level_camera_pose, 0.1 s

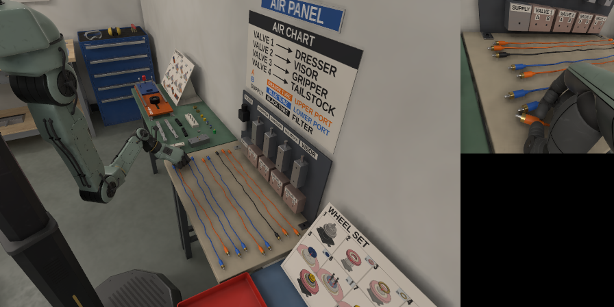R -241 891 1095, 19 92 35, 94 -7 -35, 0, tips 23 42 128, 25 68 130, 8 52 79, -13 49 71. Base. Camera 889, 0 60 80, 100 -1 0
R440723524519592535594493465000t500500500i500500500m500500500r500500500 B500500500

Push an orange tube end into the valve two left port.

R440723524519592534594493465000t500501500i500500499m500500502r500499501
